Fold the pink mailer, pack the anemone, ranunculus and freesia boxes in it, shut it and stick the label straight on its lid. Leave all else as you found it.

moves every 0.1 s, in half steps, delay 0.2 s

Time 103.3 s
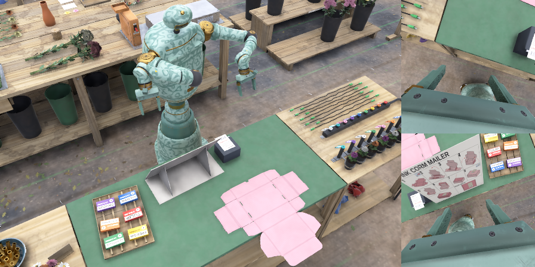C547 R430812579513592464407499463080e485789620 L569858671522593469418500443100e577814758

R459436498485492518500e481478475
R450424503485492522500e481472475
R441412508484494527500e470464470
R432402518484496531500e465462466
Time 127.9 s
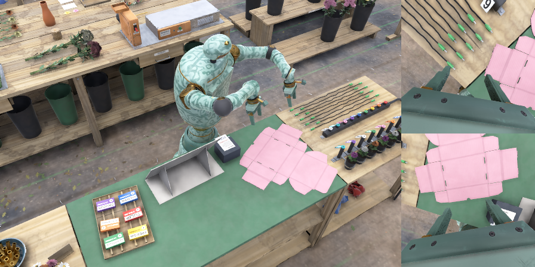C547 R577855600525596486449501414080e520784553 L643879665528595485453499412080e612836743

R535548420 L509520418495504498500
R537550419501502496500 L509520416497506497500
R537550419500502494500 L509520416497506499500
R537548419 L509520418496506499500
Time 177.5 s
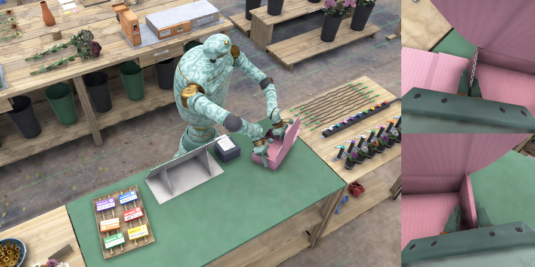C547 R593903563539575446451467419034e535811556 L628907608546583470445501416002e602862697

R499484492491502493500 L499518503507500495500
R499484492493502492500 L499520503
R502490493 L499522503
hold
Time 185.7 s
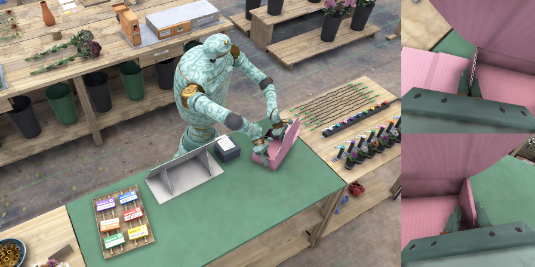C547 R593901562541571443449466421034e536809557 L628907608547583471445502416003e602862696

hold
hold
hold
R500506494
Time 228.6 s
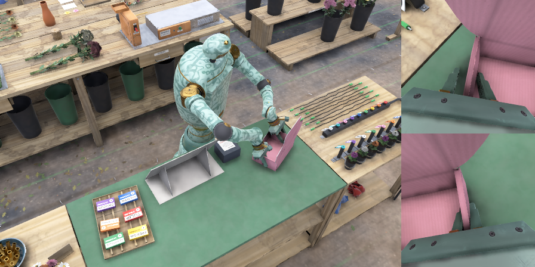C547 R592906564540586470444497417010e522816546 L625903611552581472443508418041e599866699

hold
L502516499
L501516497
L501516496
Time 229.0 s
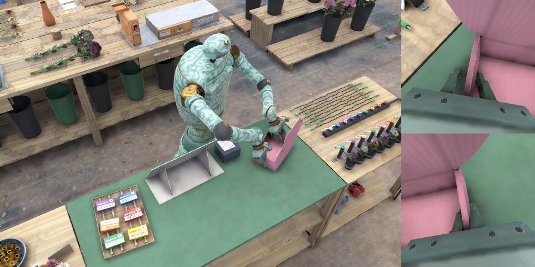C547 R592906564540586470444497417010e522816546 L625903611552581472443508418041e598866698

R500506494
hold
hold
L502514499
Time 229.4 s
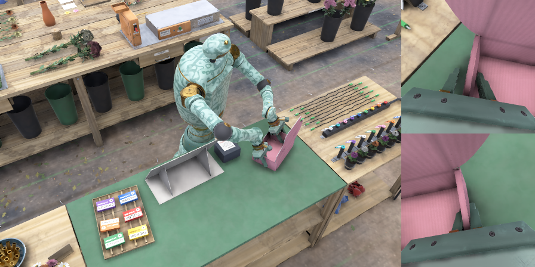C547 R592906564540586470444497417010e522816546 L625903611552581472443508418041e598866698

hold
hold
hold
hold
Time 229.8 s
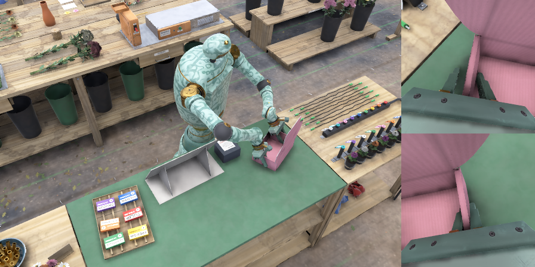C547 R592906564540586470444497417010e522816546 L625903611552581472443508418041e598867698

hold
hold
L505512502504500494500
L506512504509500490500
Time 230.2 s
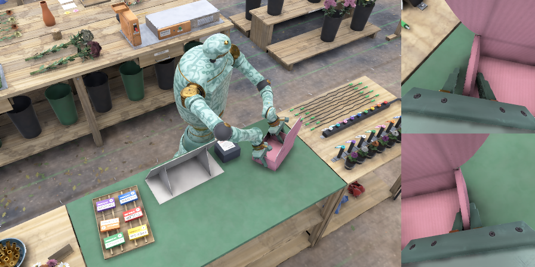C547 R592906564540586470444497417010e522816546 L624903611552581472443508418041e598867698

L506512506511500490500
L506512506509498490497
L506512504506498494500
L505512502502500495497
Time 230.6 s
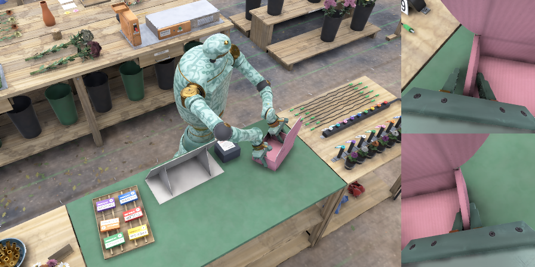C547 R592906564540586470444497417010e522816546 L625904612556580478444517419038e598866696

hold
L505512502501498496497
hold
L503512503499498498497
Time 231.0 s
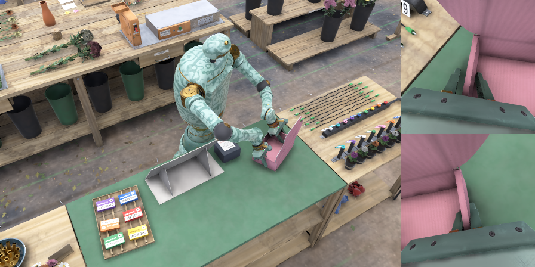C547 R592906564541586470444497417010e522816546 L625903611556580479443518420034e597866695

hold
L506512504501498496497
hold
L506512504501498497497
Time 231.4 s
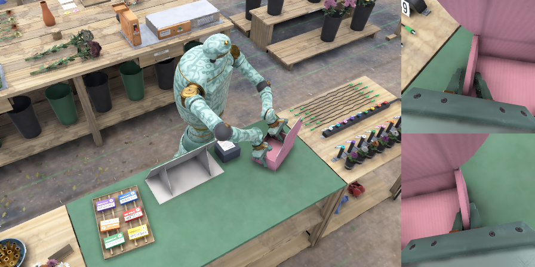C547 R592906564541586470444497417010e522816546 L625903611556580478443518420029e597866695

hold
L506512504501498496497
hold
L504512505499498498497
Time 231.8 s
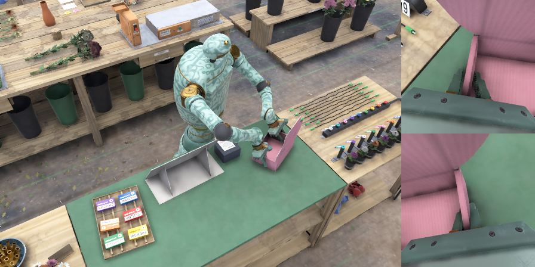C547 R592906564541586470444497417010e522816546 L625903611556580479444519420025e597866695

hold
L504512505499500498497
hold
L506512504501500496497
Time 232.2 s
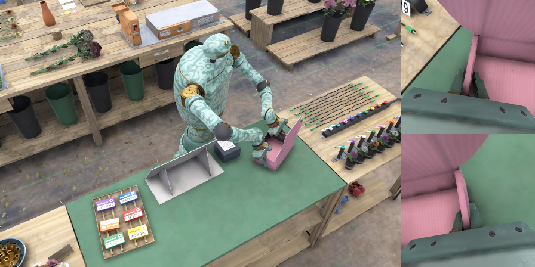C547 R592906564541586470444497417010e522816546 L625904611556580479444518419020e597867695

hold
L506512504499500498500
hold
hold
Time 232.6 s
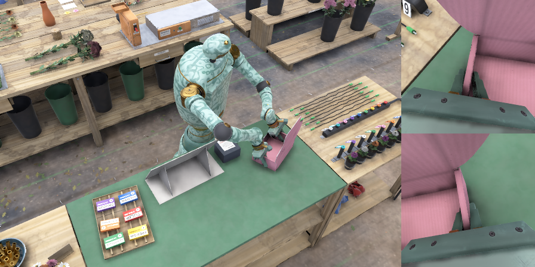C547 R592906564541586470444497417010e522816546 L625904611557580479444519419020e597867695

hold
L505514502
L504516501
L504518501
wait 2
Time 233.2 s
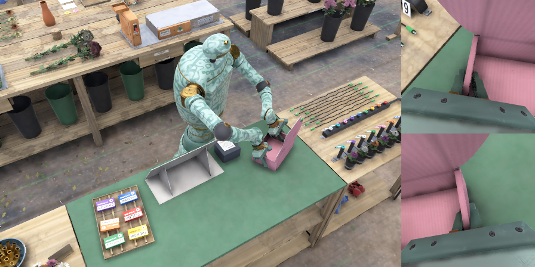C547 R592906564541586470444497417010e522816546 L625904611557580479444518419019e597867695

L503518501501500497509
L502518499
hold
hold
hold
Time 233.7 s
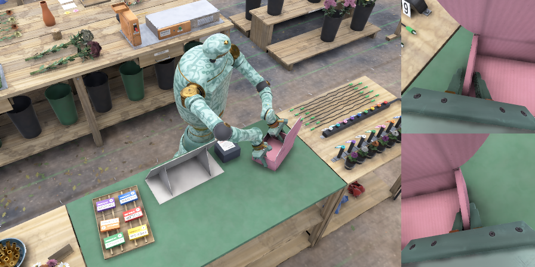C547 R592906564541586470444497417010e522816546 L625904611556580479443519420028e597867695

hold
hold
L503518497
L501520496
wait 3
L503522497
L503524497
hold
L503524497
hold
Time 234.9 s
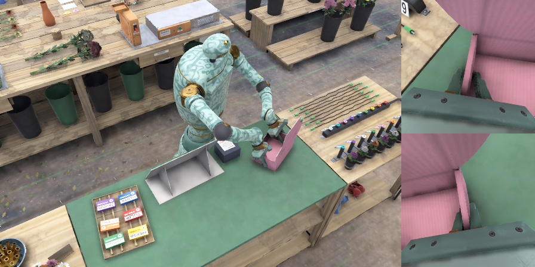C547 R592906564540586470444497417010e522816546 L625904611556580479443519420028e597866694

hold
L504522499500496494503
L504520501503496490500
L505520502505498490500
L505518502506498492500e499500496
L506518504506498492500
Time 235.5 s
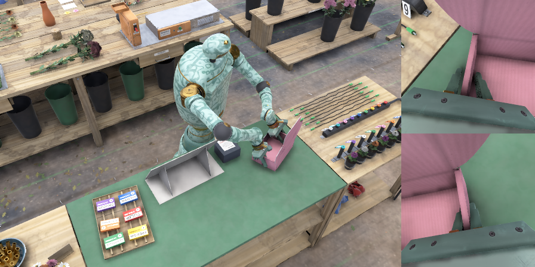C547 R592906564540586470444497417010e522816546 L625904611558580482443523421031e597867693

L508516506505498490500
L506516506505498490500
L506514506506498492500
L507514508507498491500
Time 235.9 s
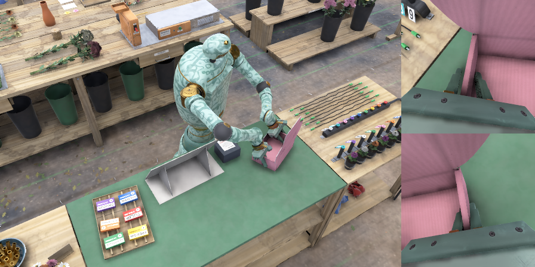C547 R592906564540586470444497417010e522816546 L626904612561578485444528422032e597866692

L507514508507498491500
L507514508504498492500
hold
hold
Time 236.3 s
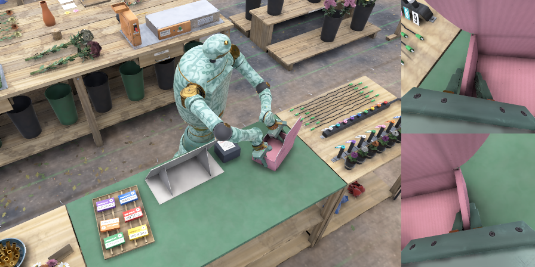C547 R592906564540586470444497417010e522816546 L626904612563577489445533423032e596866691

hold
L507512508504498492500
L508510510507498491500
L508512510507498491500
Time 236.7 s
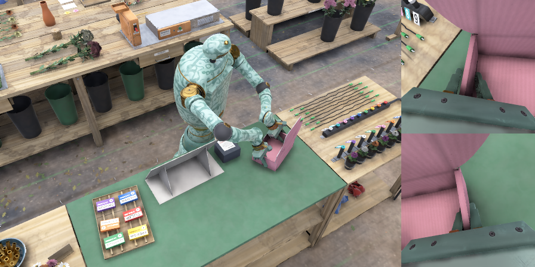C547 R592906564540586470444497417010e522816546 L626903612563577489446534423033e596866690

L507512508
hold
hold
hold
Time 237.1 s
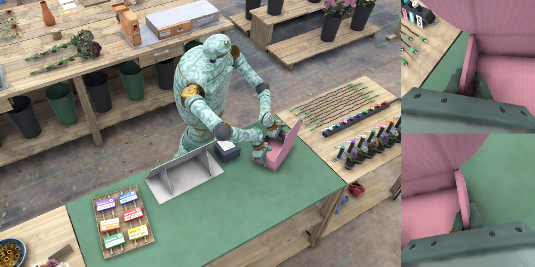C547 R592906564541586470444498417010e522816546 L626903612565575491447538424032e595866689

L509514507
L509516507
L508518506
L508520506
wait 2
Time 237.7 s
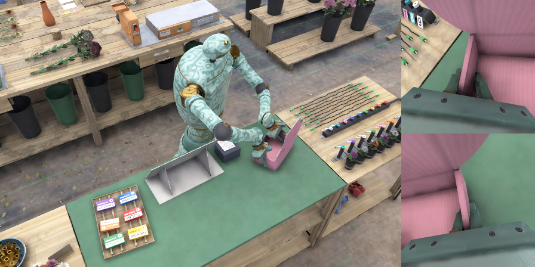C547 R592906564540586470444498417010e522816546 L626904612566575491447538424033e595866689

hold
hold
hold
R501508496 L506518504502500499505
R502510495 L505516502
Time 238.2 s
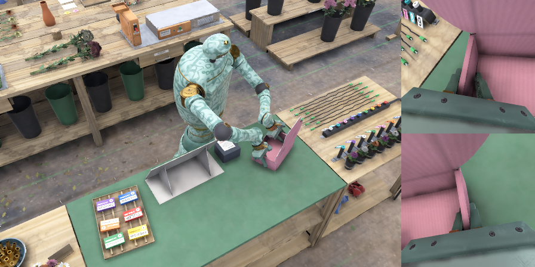C547 R592906564540586470444497417010e522816546 L626904612566575492447538424033e595866689

L504516501
R502512495 L502514499
hold
hold
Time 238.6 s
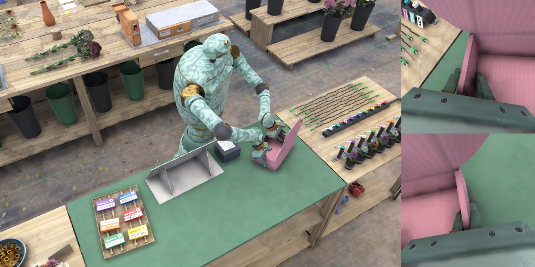C547 R592906564541586470444497417010e522816546 L626904612566575492447539425038e595866689

L498488501
L494456500e504496499
L490424501497498499500e505492496
R501512496 L491410503496500501500
L493434505489502512500
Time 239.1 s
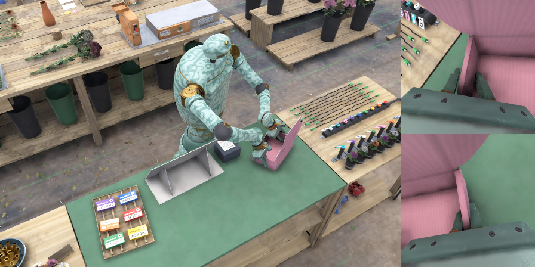C547 R592906564541586470444497417010e522816546 L624898612566575492447539424038e595866688

L500466506483504525495
L503482509480504533500
L503484508480506533500
L503486508477506531500
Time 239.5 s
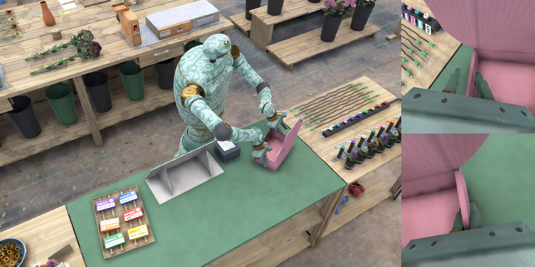C547 R592906564541586470444498417010e522816546 L623886614557581484442525423033e597865691

L505486509479506531495
L506486511479506531500
L507488508480504533496
L512488509480500533500
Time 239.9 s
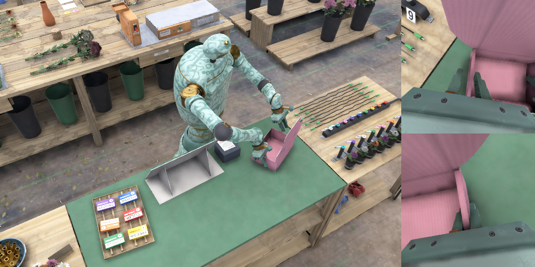C547 R592906564541586470444498417010e522816546 L624882615536588469436499423028e600865699

L517488511484496531495
L524490513490488531500
L530492513494482532481
L536496513497478533500
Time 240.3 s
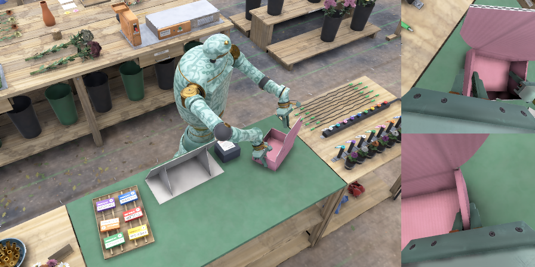C547 R592906564540586470444498417010e522816546 L626880618516589457439474425019e602864703

L538496512496478531500
L538496512496478531500
L538496512496480531500
L539494509496480531500
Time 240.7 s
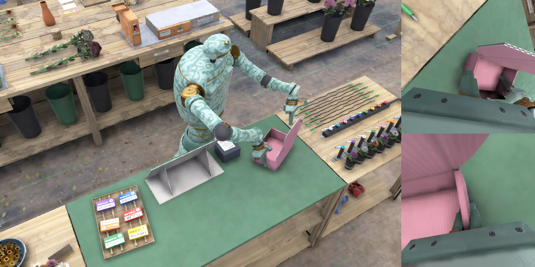C547 R592906564540587470444498417010e522816546 L633879620501590456460460418000e605860704

L539496507496480531500
L548498498497482527500
L553500483497486520500
L549500457498492511500
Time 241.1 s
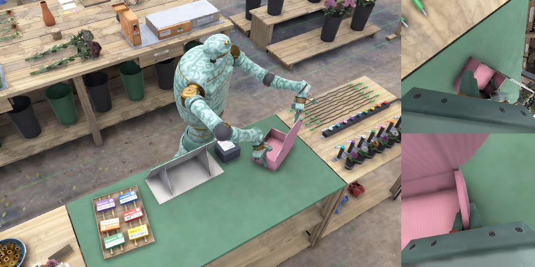C547 R592906564540587470444498417010e522816546 L642878622487587452482451415000e607855701

L536502439499496503500
L508502438
L485502450
L484500474
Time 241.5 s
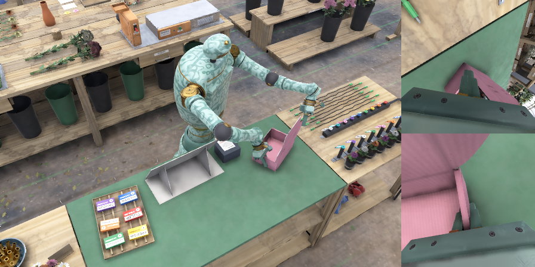C547 R592906564540587470444498417010e522816546 L650878613483585450491448415000e608845688

L495500491
L499500498
hold
L496500501
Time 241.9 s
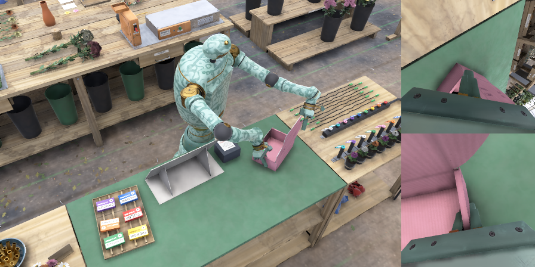C547 R592906564540587470444498417010e522816546 L648878608484585450490448415000e607846686

L483502512
L464504525501500502500
L450502533
L440500530500502500500
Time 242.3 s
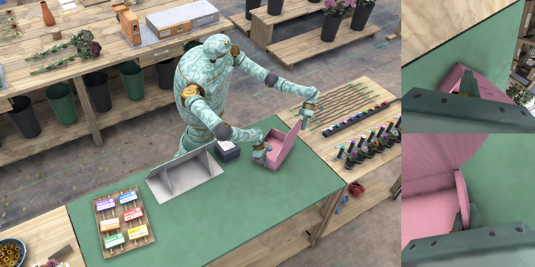C547 R592906564540587470444498417010e522816546 L645878610484585450490448415000e607850690

L441500514497508492500
L449500501493514486500
L461500486491520480500
L472500480489524476500
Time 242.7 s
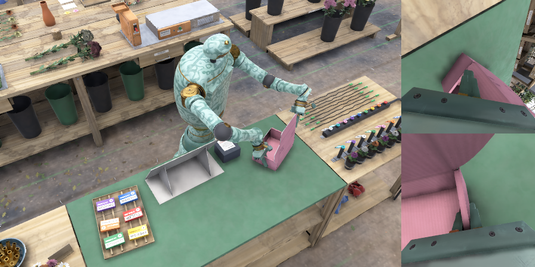C547 R592906564541586471445498417010e522816546 L634878614486585449486448416000e604859699

L478500474489526474500e480522490
L482500473489526474500
L487500469491524474500
L490502465491524474500
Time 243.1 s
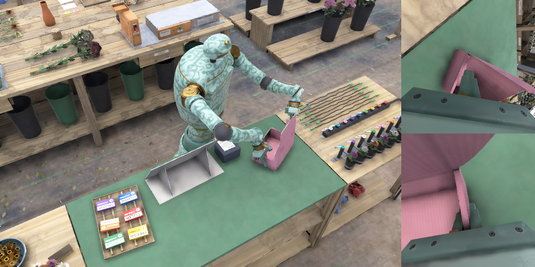C547 R592906564541587471445498417010e522816546 L628878610492583445463446424000e601864698

L496502463490524472500
L502502459491522474500
L509502459493516479500
L511502466495508487500
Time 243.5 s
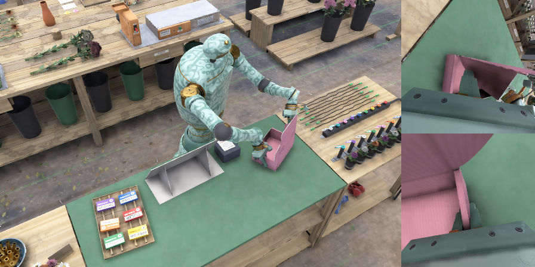C547 R592906564540587470444498417010e522816546 L627878604499580440441451436000e598865695

L498500501499500496500
L479500537501492502500
L472500559508492493500
L473500562515494482500
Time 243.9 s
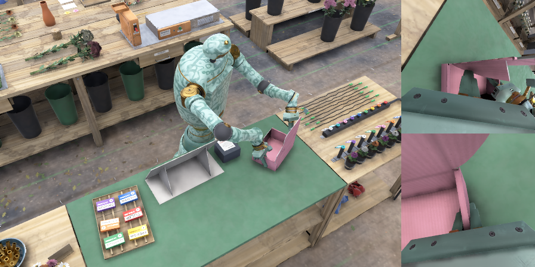C547 R592906564540587470444498418010e522816546 L627878601502579438435454440000e598867696

L479498550514496480500e499512532
L486500537512498485500
L495500521507500491500
hold
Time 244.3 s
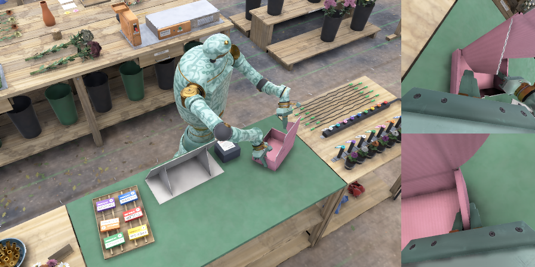C547 R592906564540587470444498417010e522816546 L621878612514582445433467434000e597869704

hold
hold
hold
hold
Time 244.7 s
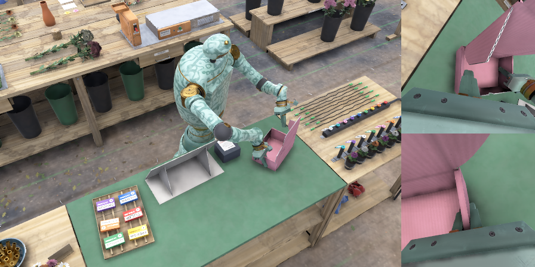C547 R592906564540587470444498417010e522816546 L621878614516583447432470433000e598869704

L502502499
hold
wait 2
L495504504505496496510
L486510509510492492521
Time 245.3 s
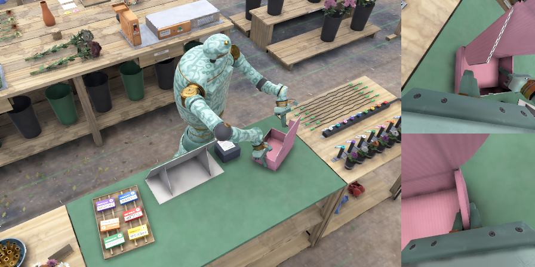C547 R592906564540587470444498417010e522816546 L621878614516583447432470433000e597869704

L477514512514488486500
L472520516519486483514
L471522519523484481500
L473524518523484481505
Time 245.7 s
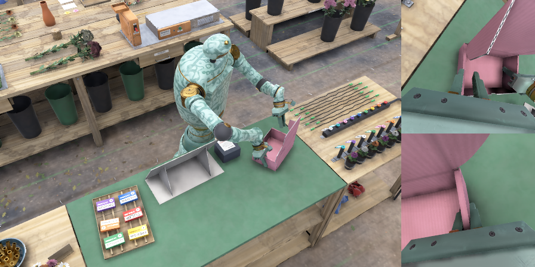C547 R592906564540587470444498417010e522816546 L617880616525585454435480427034e596870703

L482530510518488485500
L492538503512494492500
L505546496505496496500
L514550491
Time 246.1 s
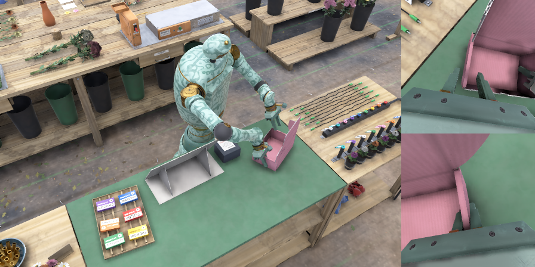C547 R592906564540587470444498417010e522816546 L613886619540587470441499419040e594872700

L516548490
L514542491
L509524495
L504508499
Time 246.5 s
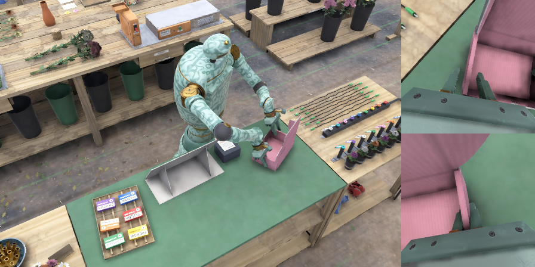C547 R592906564540587470444498417010e522816546 L615896617541587471442500418040e593873701

hold
L500500500500500500460
hold
hold
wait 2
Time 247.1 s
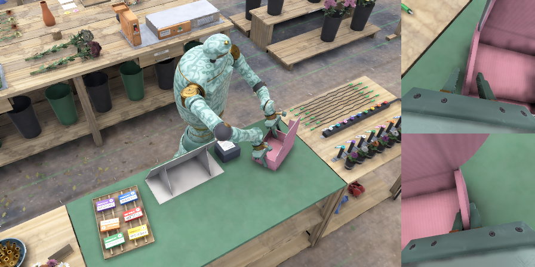C547 R592906564540587470444498417010e522816546 L616898617541587471442500418040e593873702

hold
hold
hold
hold
hold
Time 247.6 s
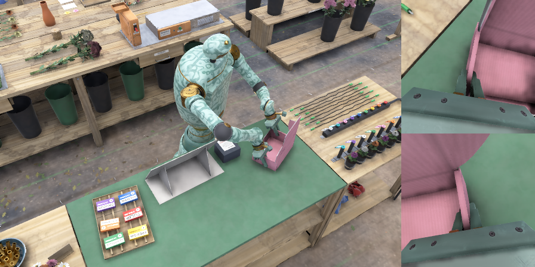C547 R592906564540587470444498417010e522816546 L616898617541587471442500418009e593873702

R499510496490502501517
hold
hold
hold
R497496499
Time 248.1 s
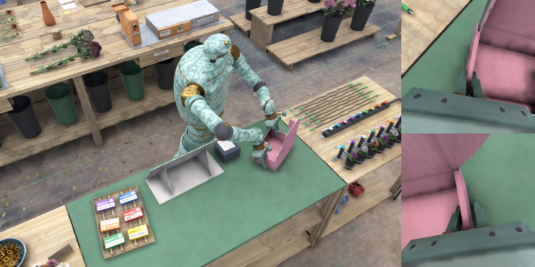C547 R592906563539586469444496417027e523815546 L616898617541587471442500418009e593873701

R494472502
R491438503
R485408505
R482410504504498499500
